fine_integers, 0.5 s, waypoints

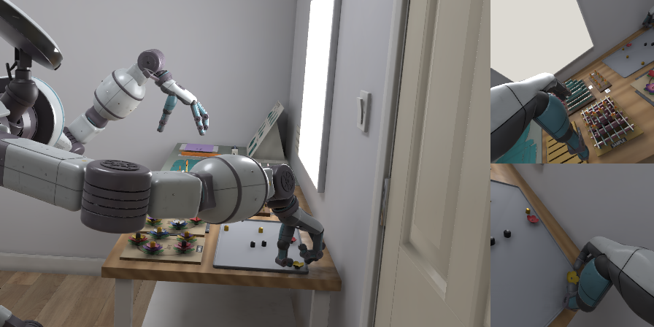R 882 -38 11, -1 0 -100, 85 53 0, 21, tips 24 29 133, 25 87 135, 8 54 93. L 501 623 242, 0 0 -100, -100 0 0, 119, tips 21 14 152, 30 -130 154, 6 -130 154. Camera 742 -1548 538, -1 98 -18, 100 2 7
88184,-3844,1099,-15193,-27428,-10,2104,2427,2894,13333,2510,8670,13529,829,5406,9307,50081,62278,24204,22212,-22215,-1,11900,2137,1354,15193,2989,-12961,15359,575,-13012,15448

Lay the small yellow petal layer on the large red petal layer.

88187,-3842,1100,-15196,-27426,-11,1139,2430,3435,13336,2608,7971,13528,832,5409,9280,50098,62268,24196,22210,-22214,-1,11900,2138,1350,15194,2989,-12959,15360,575,-13011,15448
